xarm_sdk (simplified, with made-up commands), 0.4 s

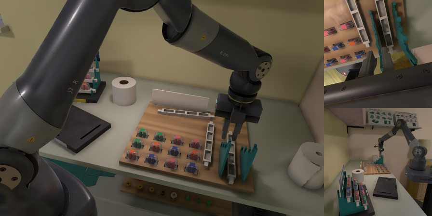R 485 -308 893, 0 0 -100, 29 -96 0, 18. Base. Camera -40 -365 1320, 72 39 -58, 50 -86 5
arm.set_servo_cartesian([485.0, -308.4, 892.9, -179.9, -0.2, 17.0])
arm.set_gripper_position(140)
base.move(0.0, 0.0, 0.0)

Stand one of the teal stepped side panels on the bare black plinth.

arm.set_servo_cartesian([485.4, -308.8, 876.9, -179.9, -0.3, 17.0])
